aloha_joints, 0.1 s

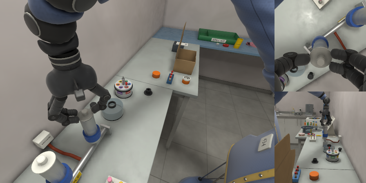R joints 136 -2 -110 91 -67 45 122, 663 223 223, 1 0 -100, 47 88 1, 38, tips 0 -31 159, 15 29 160, -15 30 160. Torso joints 444. Camera 393 352 545, 41 -64 -65, -83 -56 3
[2.373, -0.032, -1.922, 1.583, -1.177, 0.780, 2.122, 0.25, 0.000, -0.031, 0.159, 0.015, 0.029, 0.160, -0.015, 0.030, 0.160, 0.444]

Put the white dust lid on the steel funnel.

[2.369, -0.031, -1.920, 1.594, -1.174, 0.763, 2.131, 0.15, 0.000, -0.026, 0.157, 0.015, 0.025, 0.159, -0.015, 0.024, 0.158, 0.444]
